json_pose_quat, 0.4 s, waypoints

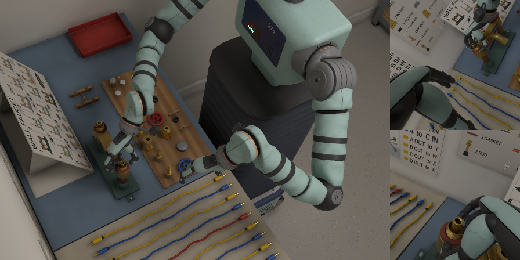R 563 87 128, 3 47 -88, 100 0 4, 27, tips 13 12 91, 13 66 92, 5 37 57. L 410 254 245, 0 0 -100, -94 34 0, 81, tips 13 10 103, 18 -89 104, 3 -90 105. Base. Camera 813 695 1458, -32 -40 -86, -86 50 9
{"right": {"position": [0.563, 0.087, 0.128], "rotation": [0.159, -0.684, -0.688, -0.184], "gripper": 0.027, "thumb": [0.013, 0.012, 0.091], "index": [0.013, 0.066, 0.092], "middle": [0.005, 0.037, 0.057]}, "left": {"position": [0.410, 0.254, 0.245], "rotation": [0.001, 0.574, -0.819, -0.001], "gripper": 0.081, "thumb": [0.013, 0.010, 0.103], "index": [0.018, -0.089, 0.104], "middle": [0.003, -0.090, 0.105]}, "base": [0.000, 0.000, 0.000]}

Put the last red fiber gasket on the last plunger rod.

{"right": {"position": [0.563, 0.087, 0.148], "gripper": 0.028, "thumb": [0.013, 0.011, 0.091], "index": [0.013, 0.068, 0.092], "middle": [0.005, 0.037, 0.060]}, "left": {"position": [0.410, 0.255, 0.245], "rotation": [0.001, 0.572, -0.820, -0.002]}}
